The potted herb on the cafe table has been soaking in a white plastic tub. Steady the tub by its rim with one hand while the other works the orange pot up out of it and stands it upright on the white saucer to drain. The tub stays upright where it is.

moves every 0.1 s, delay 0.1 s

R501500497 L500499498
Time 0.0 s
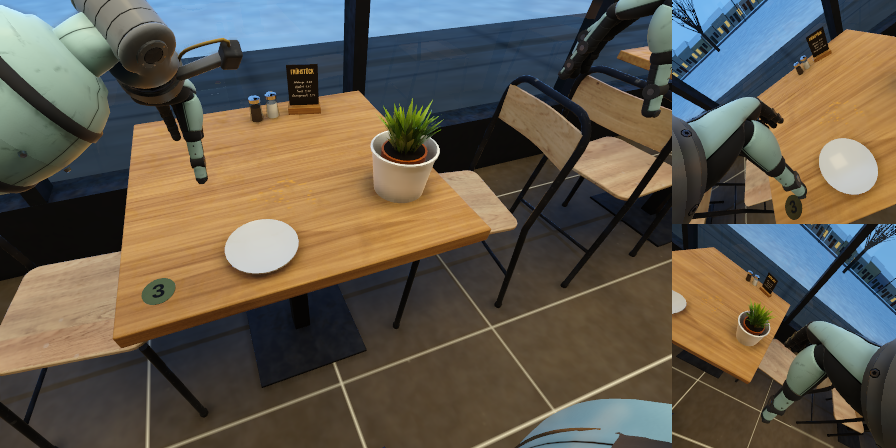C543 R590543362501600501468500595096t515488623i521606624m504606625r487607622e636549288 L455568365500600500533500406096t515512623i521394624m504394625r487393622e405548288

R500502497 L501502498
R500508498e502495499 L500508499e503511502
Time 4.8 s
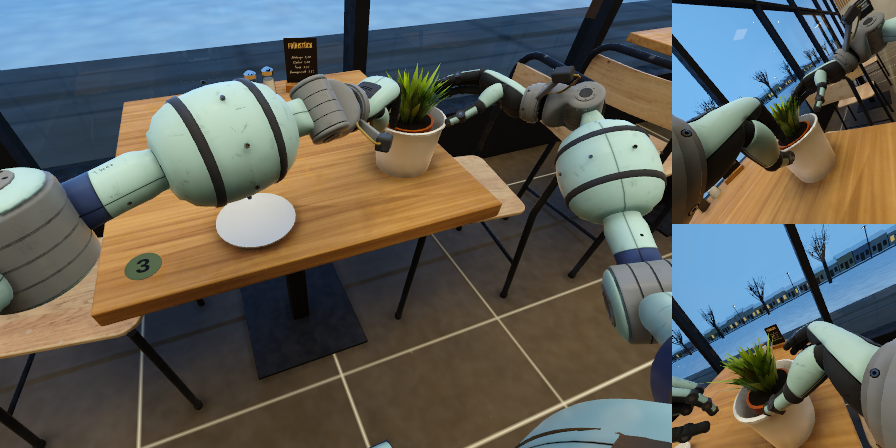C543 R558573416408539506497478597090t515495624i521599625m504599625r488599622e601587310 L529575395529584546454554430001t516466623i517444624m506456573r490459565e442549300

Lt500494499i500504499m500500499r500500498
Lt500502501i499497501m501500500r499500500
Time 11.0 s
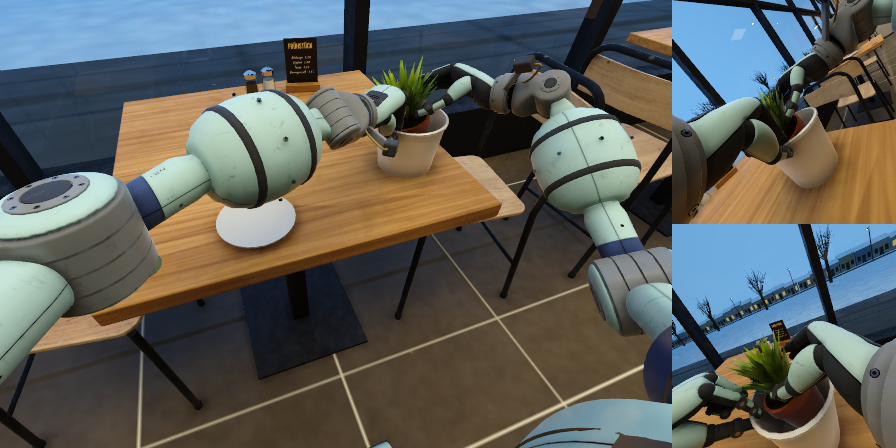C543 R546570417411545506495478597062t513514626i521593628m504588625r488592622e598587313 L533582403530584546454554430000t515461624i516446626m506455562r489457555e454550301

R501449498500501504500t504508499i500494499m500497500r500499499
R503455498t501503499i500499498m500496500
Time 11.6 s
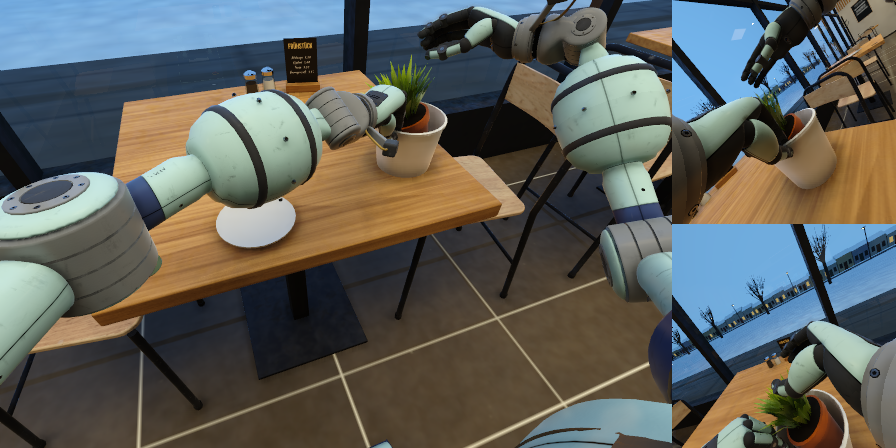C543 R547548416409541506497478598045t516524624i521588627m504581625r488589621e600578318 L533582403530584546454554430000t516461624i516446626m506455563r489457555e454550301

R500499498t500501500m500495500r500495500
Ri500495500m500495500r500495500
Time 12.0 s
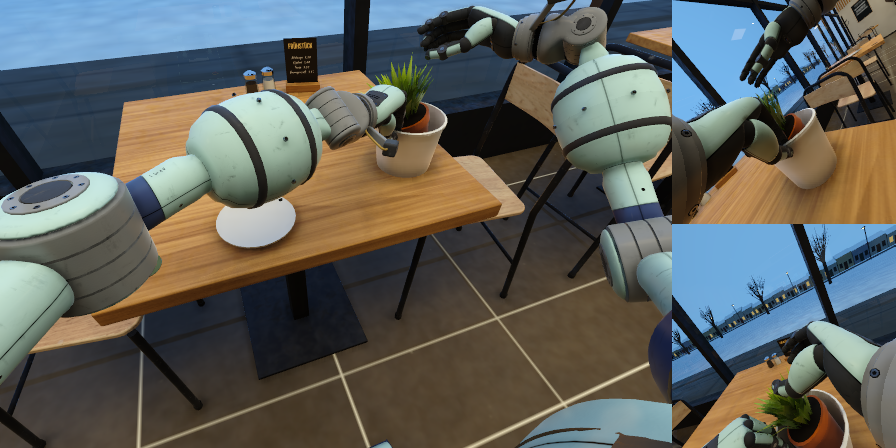C543 R547548416409541506497478598044t515525624i521591625m504577625r487583621e600578318 L533582403530584546454554430000t516461624i516446626m506455563r489457555e454550301

Rt500501500i500495500m500495500r500495500
Rt500503500i500495500m500495500r500495500 Lt499492497i502508497
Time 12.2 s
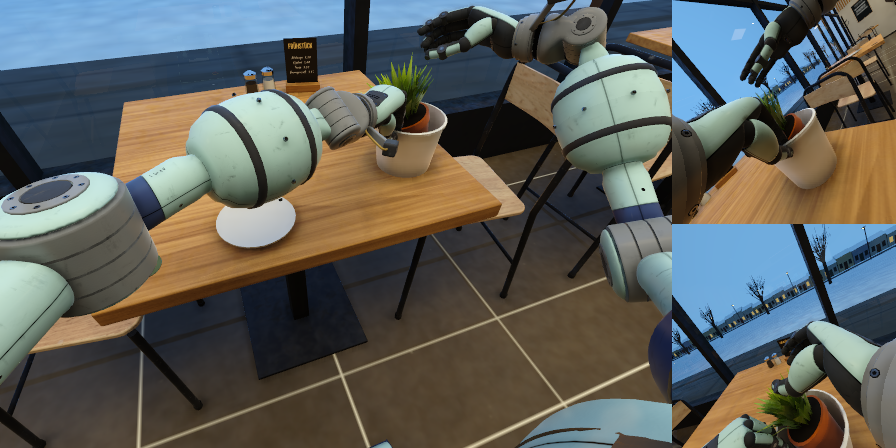C543 R547548416409541506497478598040t515525625i521588625m504574625r487579621e600578318 L533582403530584546454554430000t516461624i516446626m506455563r489457555e454550301

Rt500504500i500495500m500495500r500495500
Rt500503500i500495500m500495500r500495500
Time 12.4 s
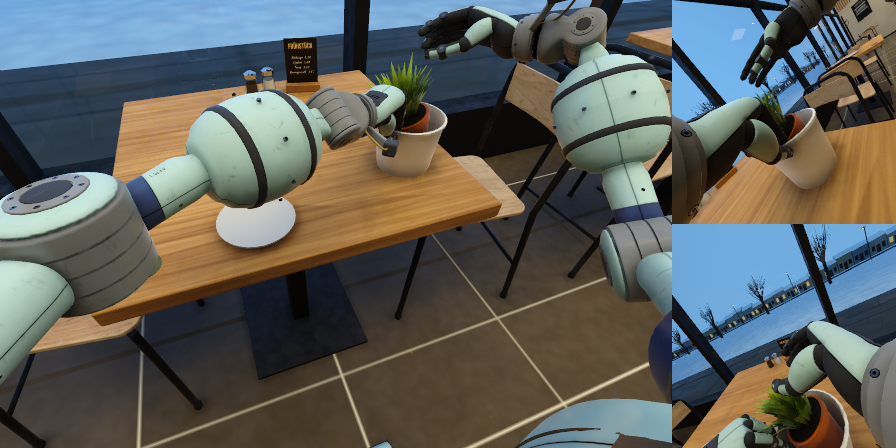C543 R547548416409541506497478598036t515527625i521584625m504571625r487576622e600578318 L533582403530584546454554430000t516461624i517445626m506455563r489457555e454550301

Rt500504500i500495500m500495500r500495500
Rt500504500i500495500m500495500r500495500
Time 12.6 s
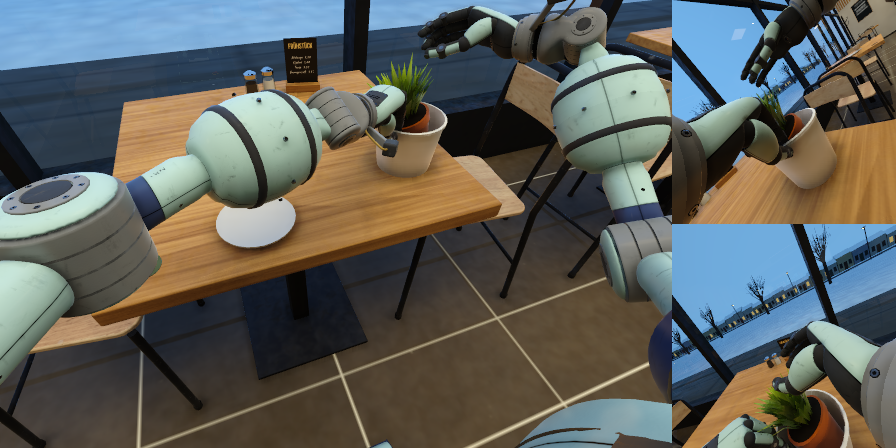C543 R547548416409541506497478598031t515529625i521581625m504567625r487573622e600578318 L533582403530584546454554430000t516461624i517445626m506455563r489457555e454550301

Ri500495500m500495500r500495500
Rt500504500i500495500m500495500r500495500
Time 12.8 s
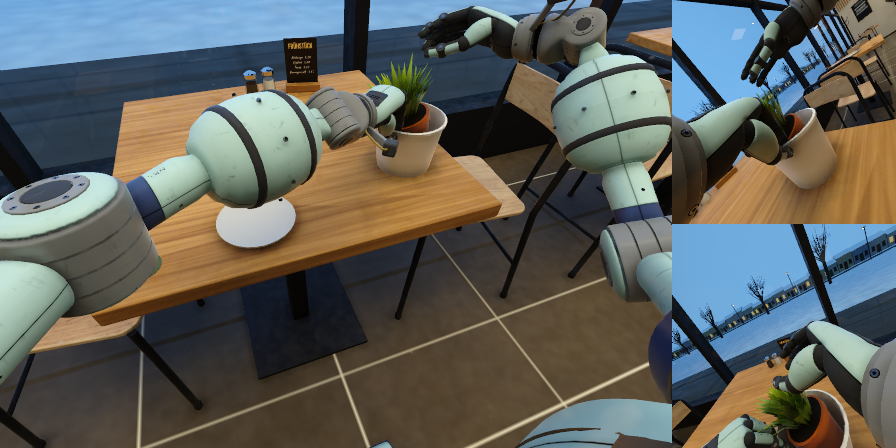C543 R547548416409541506497478598025t515531625i521578625m504564625r487570622e600578318 L533582403530584546454554430000t516461624i517445626m506455563r489457555e454550300

Rt500504500i500495500m500495500r500495500
Rt500504500i500495500m500495500r500495500
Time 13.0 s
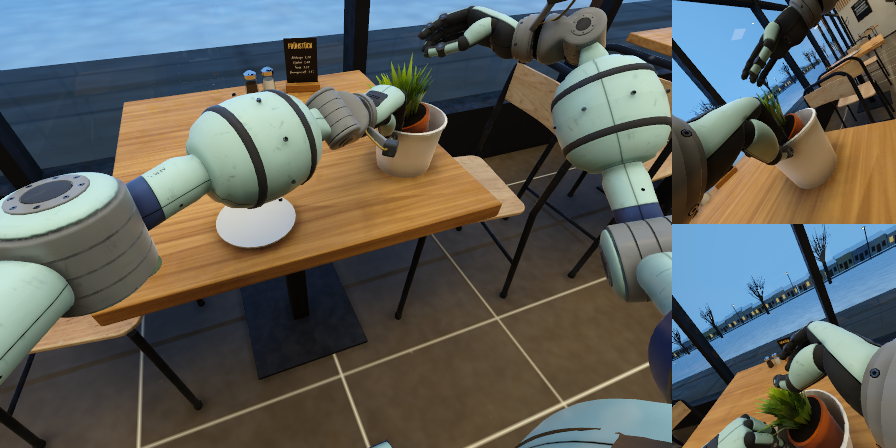C543 R547548416409541506497478598020t515533625i521575625m504561625r487567622e600578318 L533582403530584546454554430000t516461624i517445626m506455563r489457555e454550300

Rt500504500i500495500m500495500r500495500
Rt500504500i500495500m500495500r500495500
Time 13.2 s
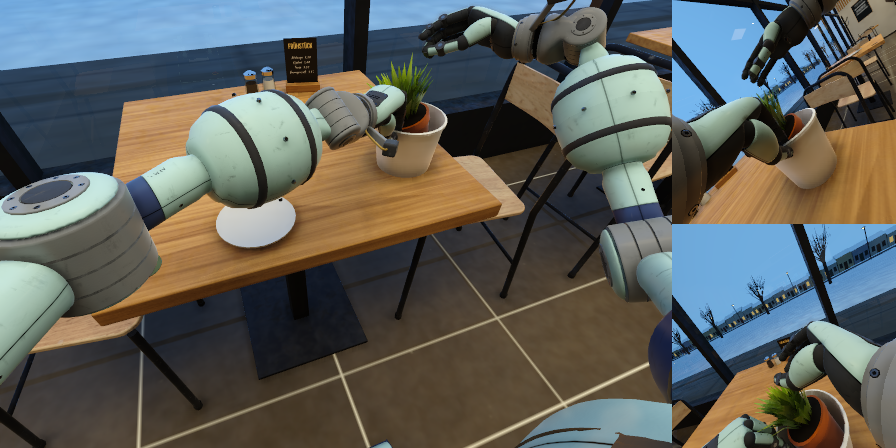C543 R547548416409541506497478598014t515536625i521572625m504558625r487564622e600578318 L533582403530584546454554430000t516461624i517445626m506455563r489457555e454550300

Rt500505500i500495500m500495500r500495500
Rt500505500i500495500m500495500r500495500
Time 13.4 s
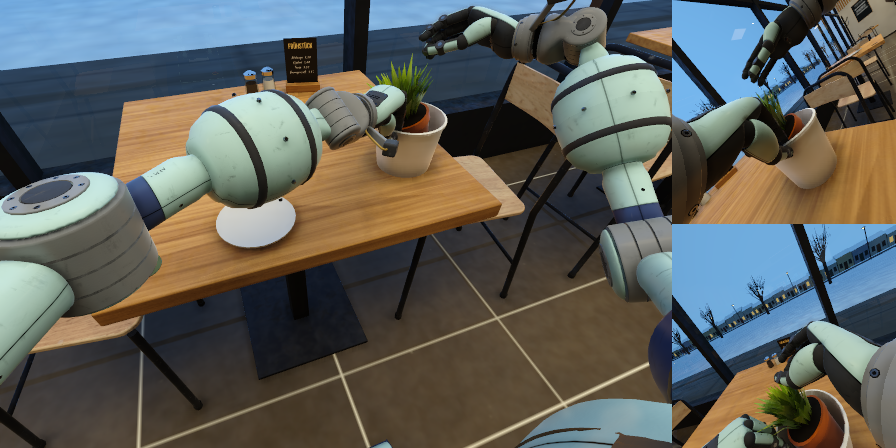C543 R547548416409541506497478598009t516538625i521569625m504555626r487561622e600578318 L533582403530584546454554430000t516461624i517445626m506455563r489457555e454550300

Rt499504500i500495500m500496500r500495500
R503500498t499494500i500492500m500506500r500501500
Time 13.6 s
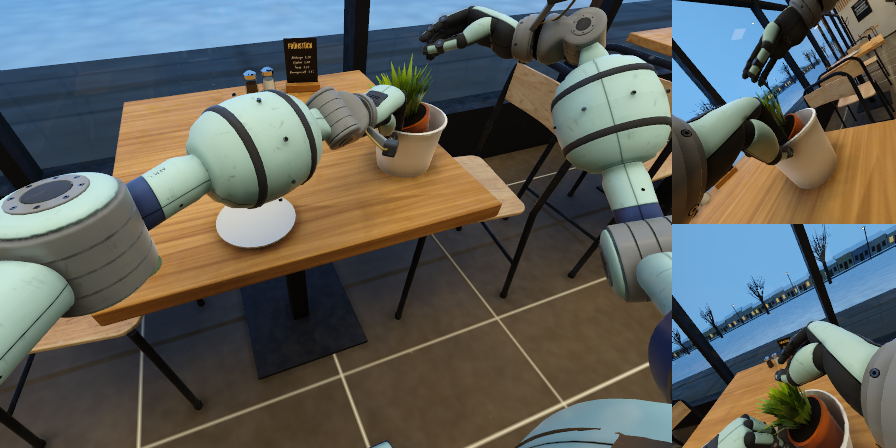C543 R547548416409541506497478598003t516541625i521566625m504552626r487558622e600578318 L533582403530584546454554430000t516461624i517445626m506455563r489457555e454550300

R511502498500500498500t500490500i500497500m500511500r500506500
R521507499500499496500t500487500i500502500m500513500r500510500
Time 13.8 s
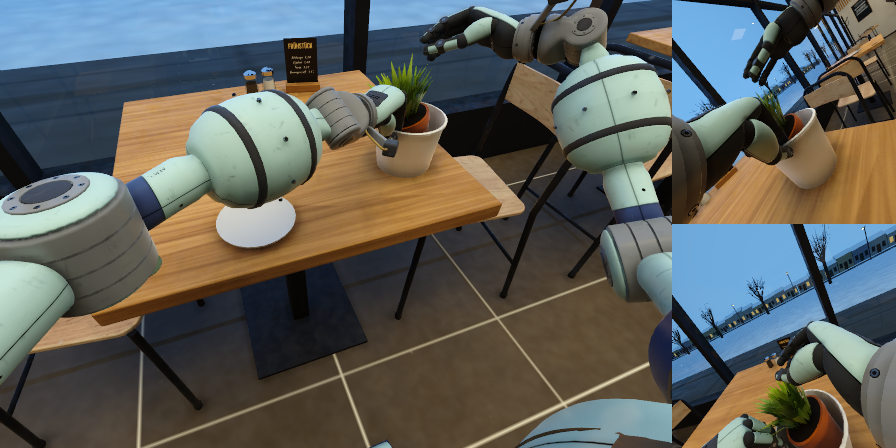C543 R548548416409541506497478598004t515539625i521562626m504555626r487558622e600578318 L533582403530584546454554430000t516461624i517445626m506455563r489457555e454550300

R527518498501499495500t500488500i500508500m500512500r500511500
R526529497501499494500t500488500i500511500m500511500r500511500
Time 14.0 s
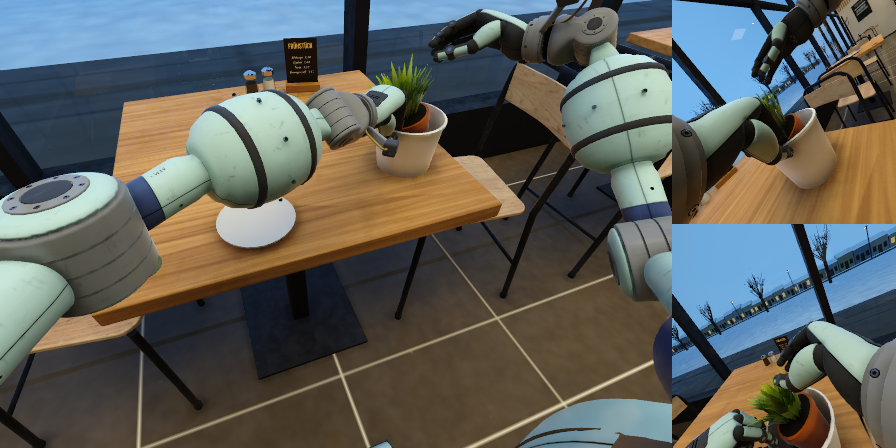C543 R553550417411544505495478597017t515531625i521563625m504563626r487564622e601577318 L533582403530584546454554430000t516461624i517445626m506455563r489457555e454550301

R518535496501500494500t500488500i500511500m500511500r500511500
R509534497501500495500t500488500i500511500m500511500r500511500
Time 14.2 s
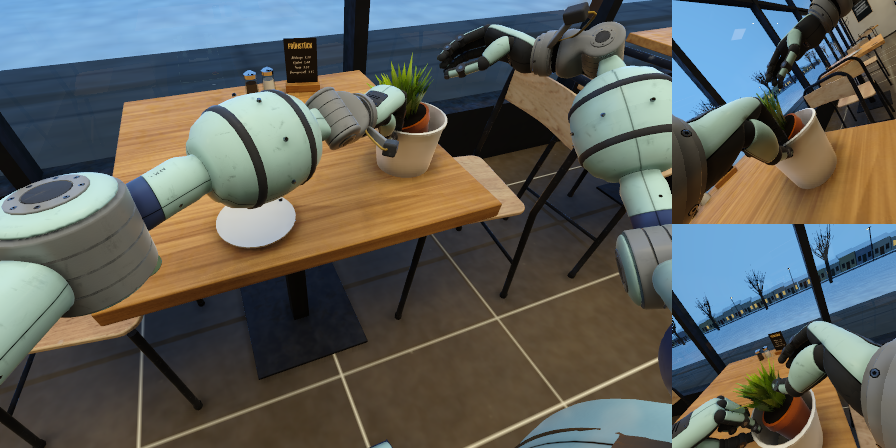C543 R558558416413548505494478597031t515524625i521570626m504570626r487571622e603578316 L533582403530584546454554430000t516461624i517445626m506455563r489457555e454550301

R498531498500500496500t500488500i500511500m500511500r500511500
R492523498500500497500t500488500i500511500m500511500r500511500
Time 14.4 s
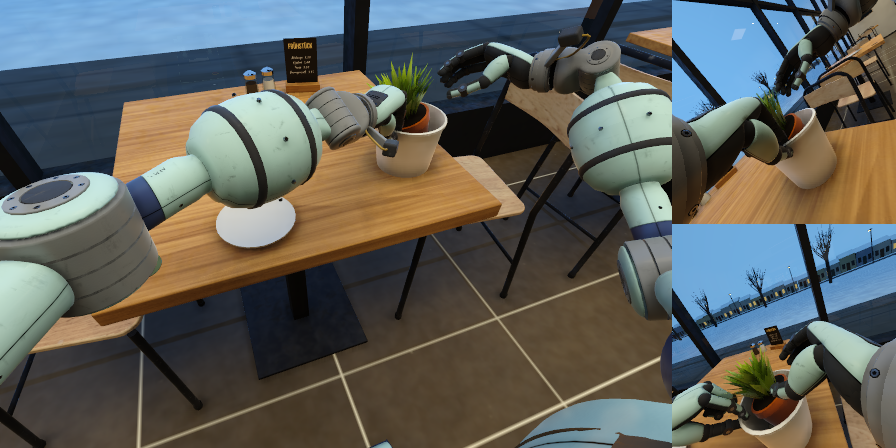C543 R559565416414551506493478597045t515517625i521577626m504577626r487578622e604580314 L533582403530584546454554430000t516461624i517445626m506455563r489457555e454550301

R493513498t500488500i500511500m500511500r500511500
Rt500489500i500511500m500512500r500511500
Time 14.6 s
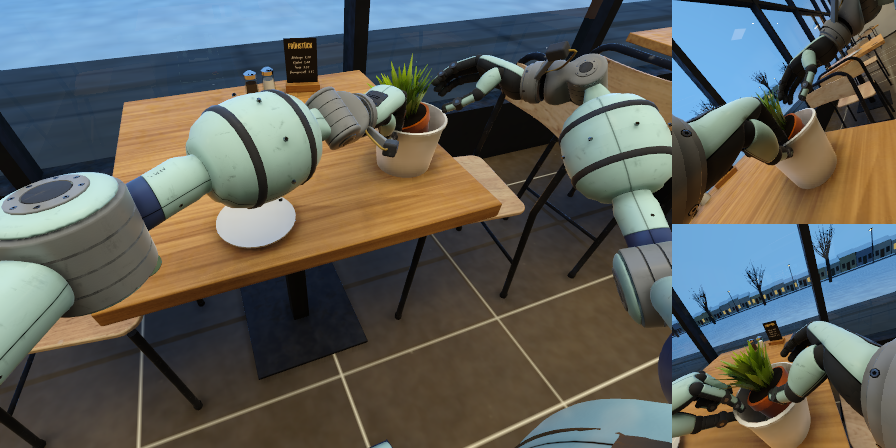C543 R557570416415553505492478597059t515510625i521584626m504584626r487585622e603582313 L533582403530584546454554430000t516461624i517446626m506455563r489457555e454550300

Rt500489500i500511500m500512500r500511500
Rt500489500i500511500m500511500r500511500
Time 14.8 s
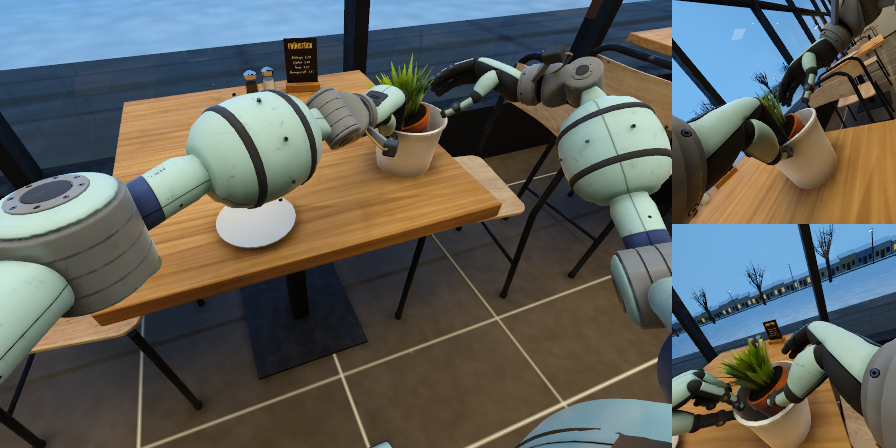C543 R557570416415553506492478597074t515503625i521591626m504591626r487592622e603583312 L533582403530584546454554430000t516461624i517446626m506455563r489457555e454550300

Rt500492500i500508500m500508500
hold
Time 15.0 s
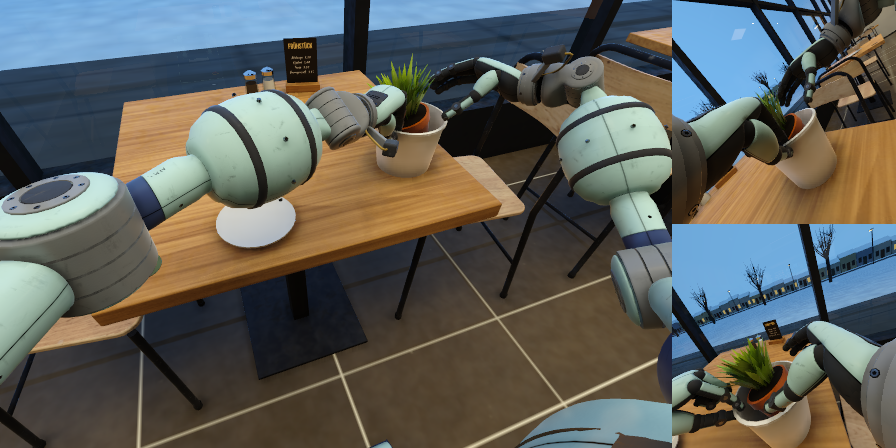C543 R557570416415553505492478597089t515495625i521599626m504598626r487599622e603583313 L533582403530584546454554430000t516461624i517445626m506455563r489457555e454550301

R498500498500500501500
R489506499500500503500t500499500
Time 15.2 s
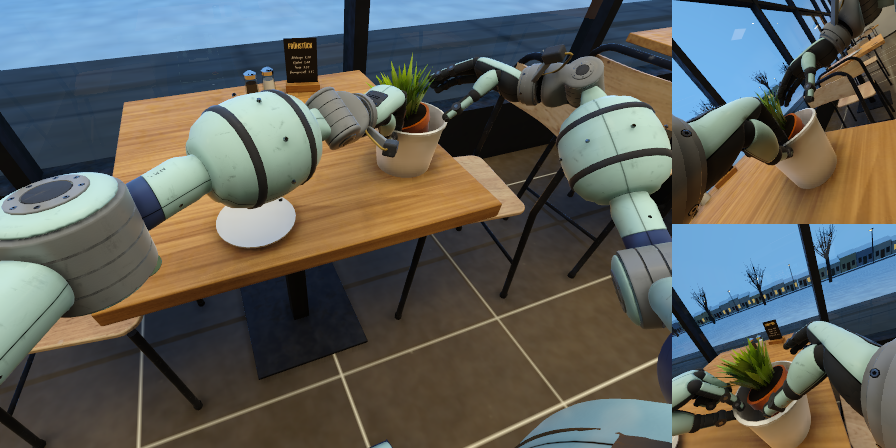C543 R557570416415553505492478597093t515493625i521601626m504601626r487601622e603583313 L533582403530584546454554430000t516461624i517445626m506455563r489457555e454550301

R479512499500500505500
R476513499501500505500
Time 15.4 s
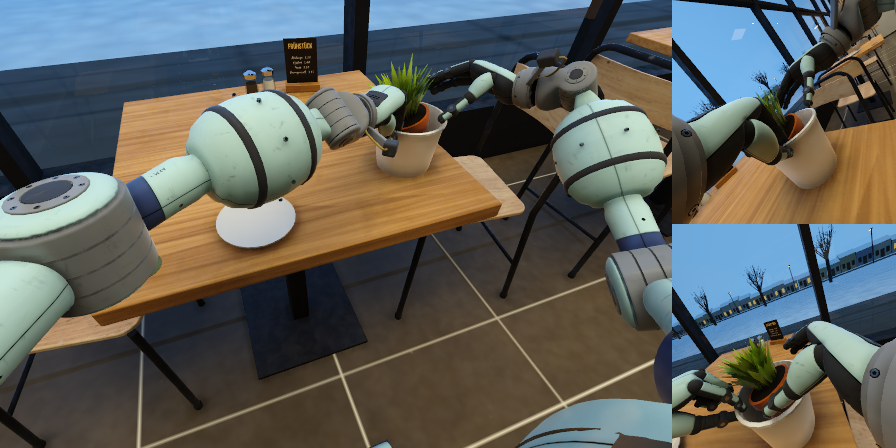C543 R554572417414551505493478597094t515493624i521601626m504601626r487601622e602584313 L533582403530584546454554430000t516461624i517445626m506455563r489457555e454550301

R478509498
R483508497501499502500
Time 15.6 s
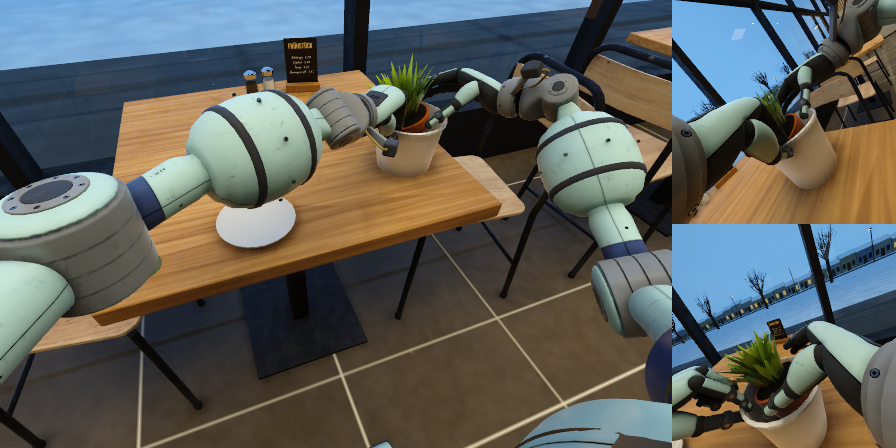C543 R548575417412548506494477597094t515493624i521601626m504601626r487601622e599587312 L533582403530584546454554430000t516461624i517446626m506455563r489457555e454550300

R488508496501499500500
R492508497501499498500
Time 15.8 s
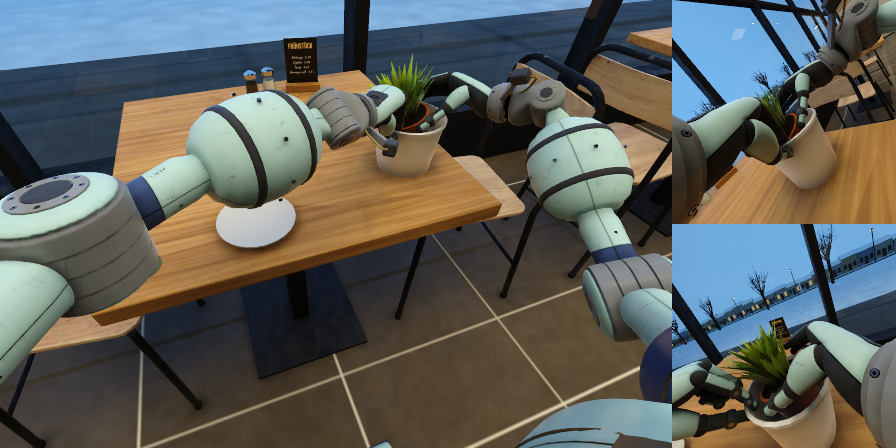C543 R545576416412547505493476597094t515493624i521601626m504601626r487601622e597589312 L533582403530584546454554430000t516461624i517445626m506455563r489457555e454550301

R495507497501500496500
R495506498501500493500
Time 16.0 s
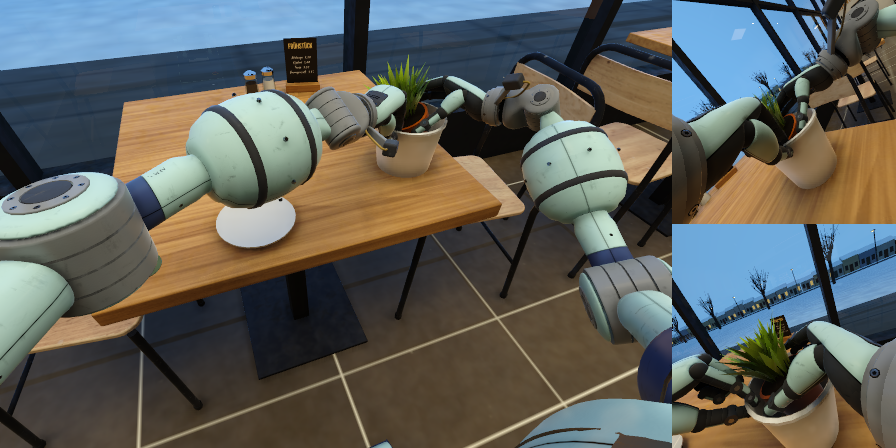C543 R543578416413549505492476597093t515493625i521601626m504601626r488602622e596589312 L533582403530584546454554430000t516461624i517446626m506455563r489457555e454550301

R494507498500499490500
R494507498499499490500m499499500
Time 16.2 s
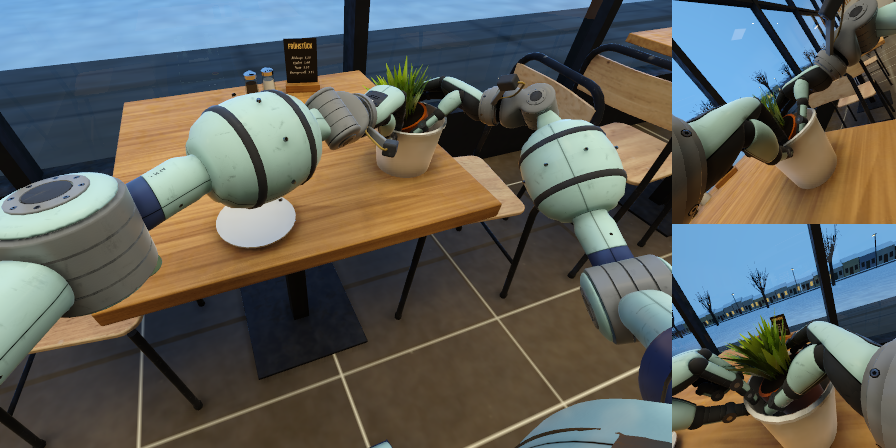C543 R543579417416554506491474596092t515494625i521601626m505602626r488602621e597589312 L533582403530584546454554430000t516461624i517445626m506455563r489457555e454550301

R495507499498500492500t501497499i500501500m499500500
R496506499498500495500t501501500i500497500m499496500r499499500
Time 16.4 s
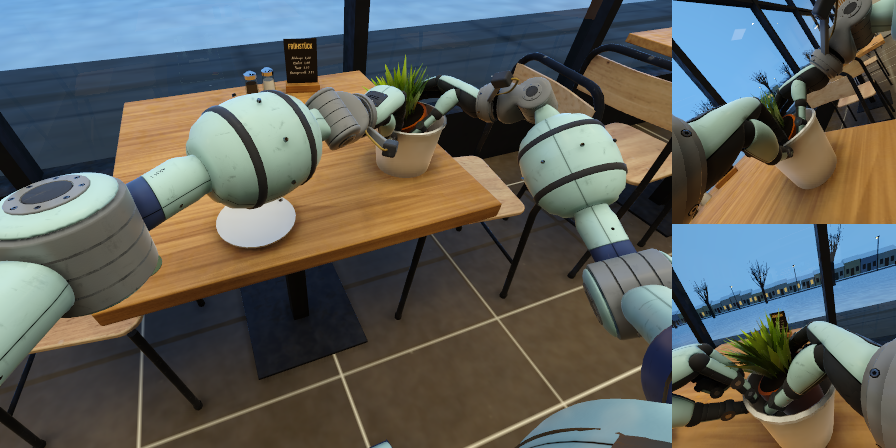C543 R542579417420559507489475596092t514495625i521601626m506603625r489603621e597588313 L533582403530584546454554430000t516461624i517445626m506455563r489457555e454550301

Rt501503500i500496500m498495500
R498506498i500500499m498495500
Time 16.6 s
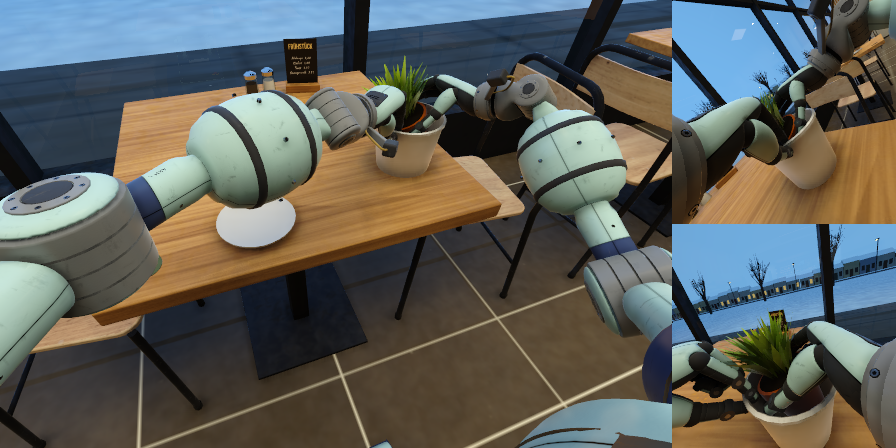C543 R542579417421561507489475596091t515495625i521600626m506602625r489602621e598587314 L533582403530584546454555430000t516461624i517445626m506455562r489457555e454550301

Rt500503500i500505499m498494501
Rt500503500m498494501 Lt500493498i501509497
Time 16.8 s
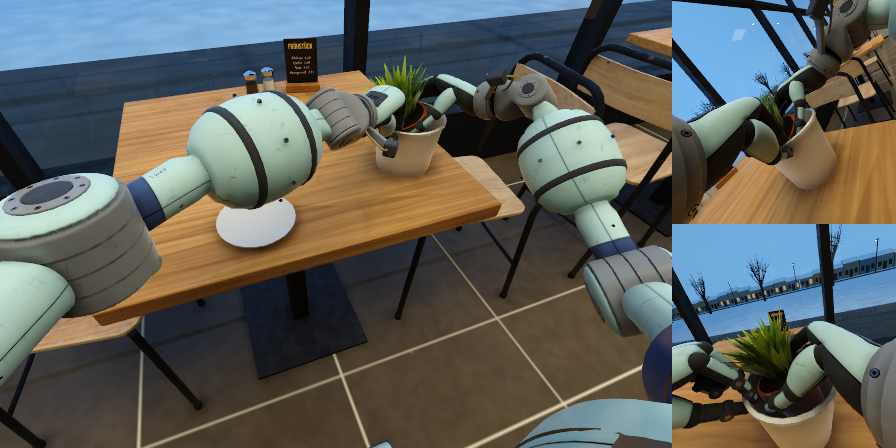C543 R542579417421561507489475596088t515497625i521599626m506601625r489602621e598587314 L533582403530584546454555430000t516461624i517445626m506455562r489457555e454550301

hold
Rt500500499
Rt500498499
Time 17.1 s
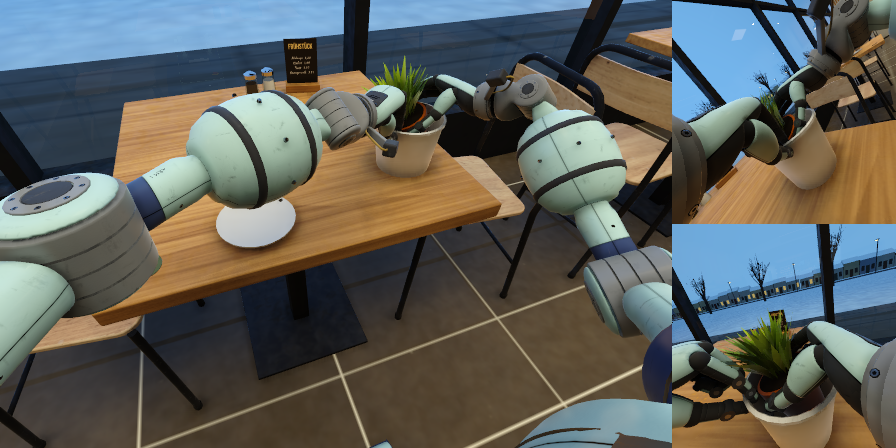C543 R541579417421561507489475596088t515499625i521602626m506601625r489602621e597587313 L533582403530584546454555430000t516461624i517445626m506455562r489457555e454550301

Rt500498500
hold
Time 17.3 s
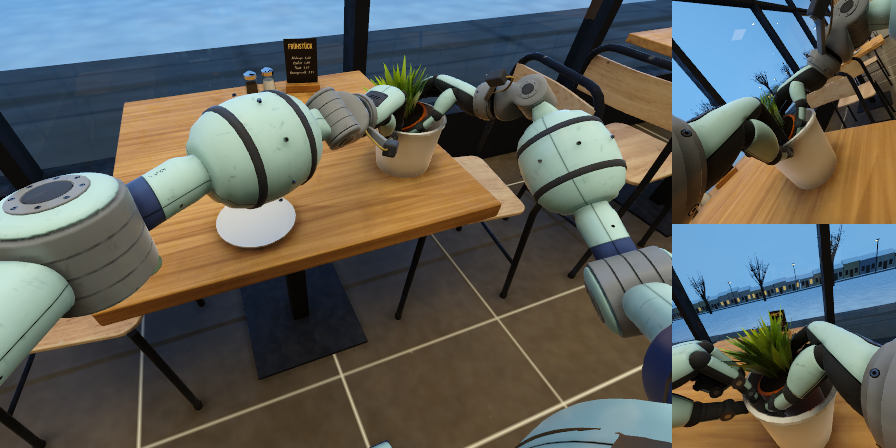C543 R541579417421561507489475596089t515498624i521602625m506601625r489602621e598587313 L533582403530584546454555430000t516461624i517445626m506455562r489457555e454550301

Rt500504501i500501500m498499501r499498501
Rt500513501i500497501m498496501r499497501
Rt500520501i500492502m498494501r499496501
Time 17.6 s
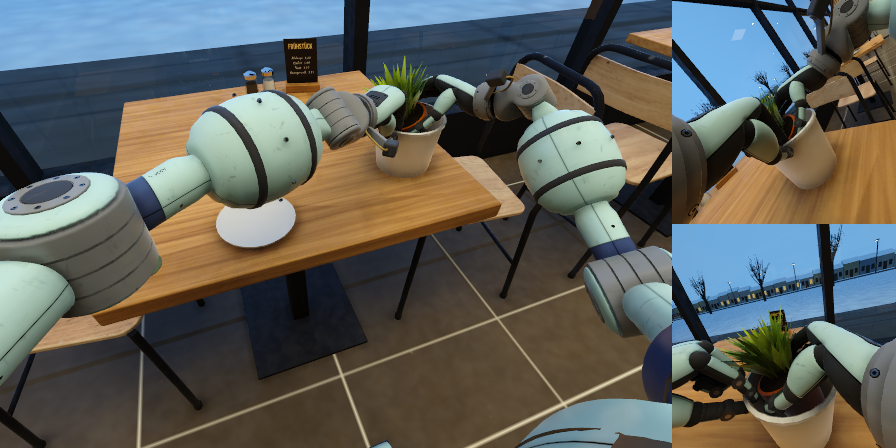C543 R541579417421561507489475596090t515497625i521602625m506601625r489603621e598587313 L533582403530584546454555430000t516461624i517445626m506455562r489457555e454550301

Rt501522500i500490503m498491501
hold
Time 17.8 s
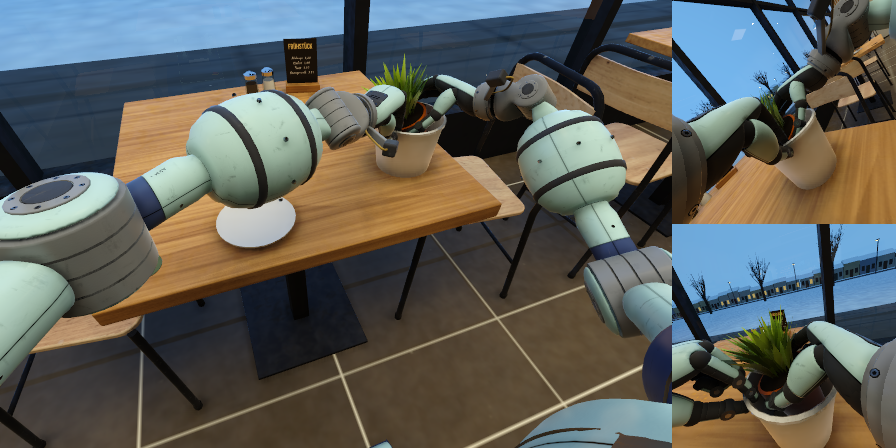C543 R541579417421561507489475596085t515501625i521600626m506602625r489603621e598587313 L533582403530584546454555430000t516461624i517445626m506455562r489457555e454550301

Ri500493502r499495501
Rr499495501
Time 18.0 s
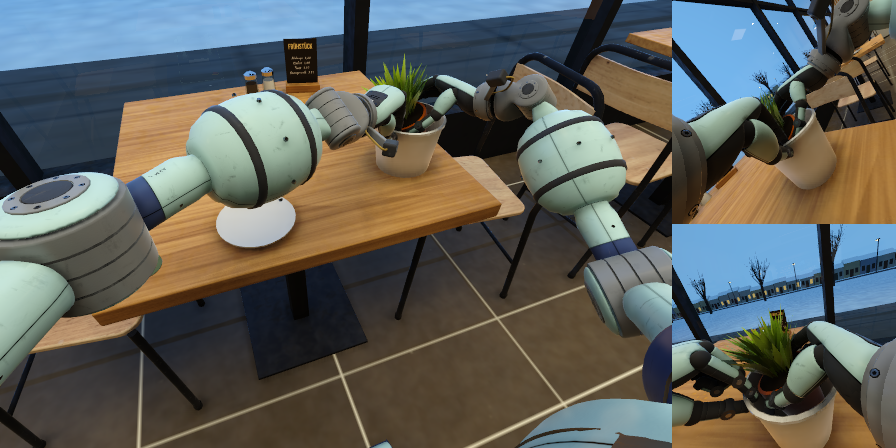C543 R541579417421561507489475596084t516501625i520599626m506601625r489603621e598587313 L533582403530584546454555430000t516461624i517445626m506455562r489457555e454550301

Rt500521499i501494501
hold
R500503498
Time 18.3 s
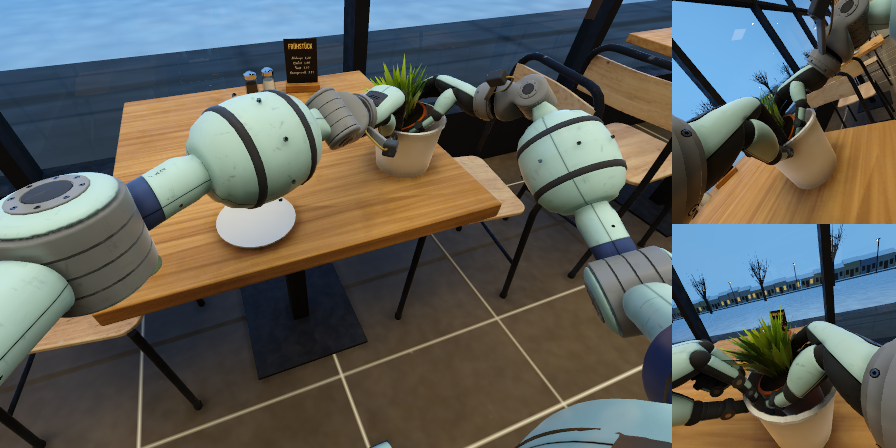C543 R541579417421561507489475596083t516502625i520598626m506602625r489603621e598587313 L533582403530584546454554430000t516461624i517445626m506455562r489457555e454550301

R501499498498499501500
R503495499498499504500
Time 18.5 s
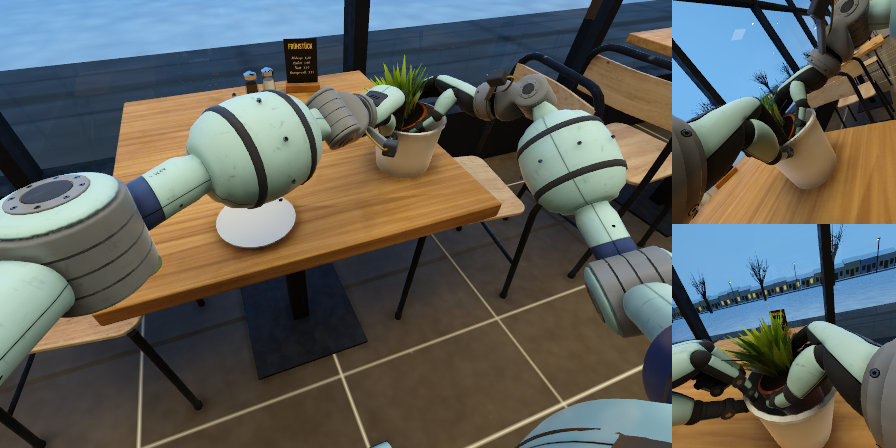C543 R542579417421562506488475596083t516502625i520598626m506602625r488604621e598587313 L533582403530584546454554430000t516461624i517445626m506455562r489457555e454550301

R506493499498500507500
R508490498498501509500
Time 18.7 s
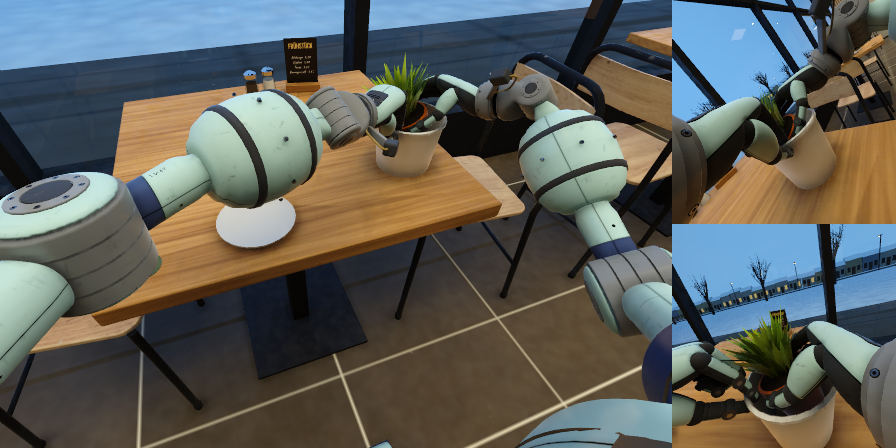C543 R542579416419559505488476596083t516502625i520598626m505601625r488603621e597587313 L533582403530584546454554430000t516461624i517445626m506455562r489457555e454550300

R509489498498502511500
R507487498498502511500
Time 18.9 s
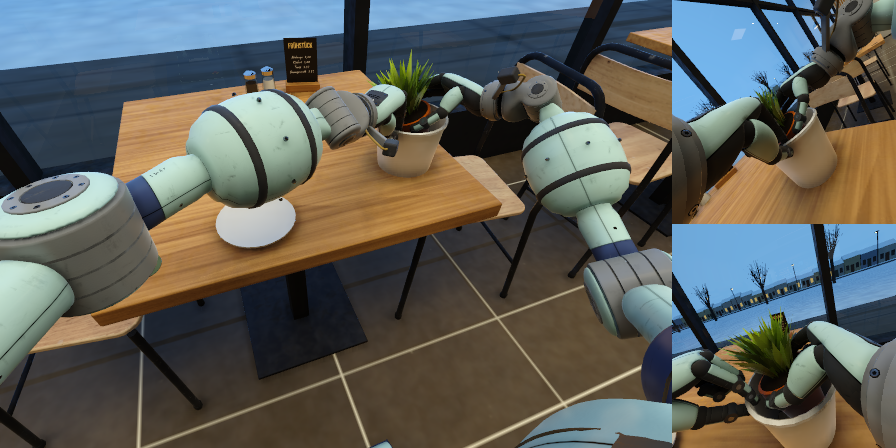C543 R543577416416553505491476597083t516502625i520598626m505601626r487603621e597587313 L533582403530584546454554430000t516461624i517446626m506455562r489457555e454550300

R506487498499501510500t499520500i502496501m499491500r501494501
R504489498499501507500
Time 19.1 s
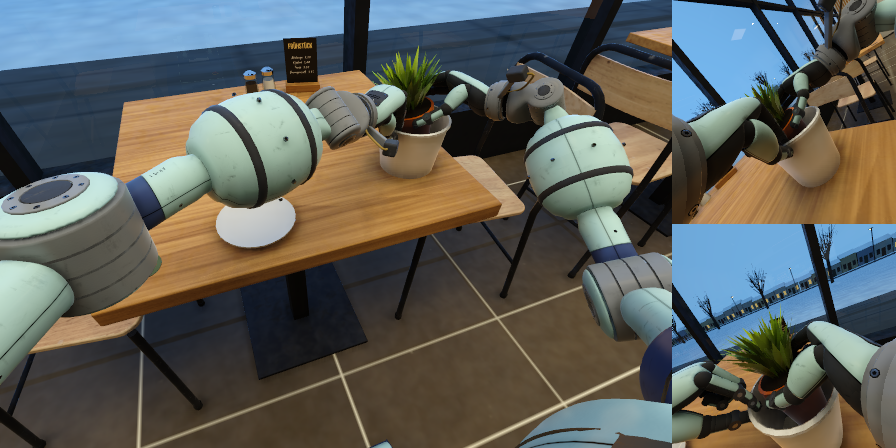C543 R544574416412547505494477597083t515502625i520598626m505601626r487603621e597588312 L533582403530584546454554430000t516461624i517446626m506455562r489457555e454550300

R502493497
hold
